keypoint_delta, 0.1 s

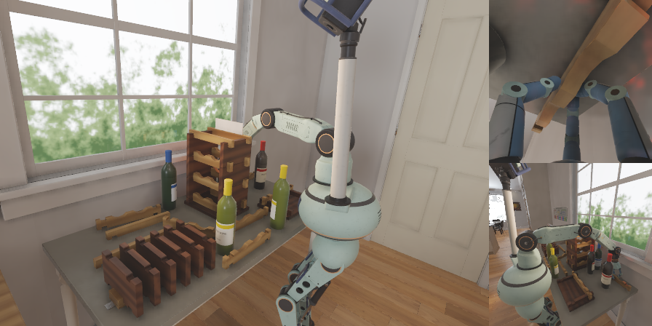R 26 635 1676, 14 98 16, -76 0 65, 13, tips 0 -23 145, 7 8 140, -7 8 140. Base. Camera 663, 2 30 95, 100 -7 0

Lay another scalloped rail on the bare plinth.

R500499500490500509510500492t500518492i491491494m509490494 B500500500
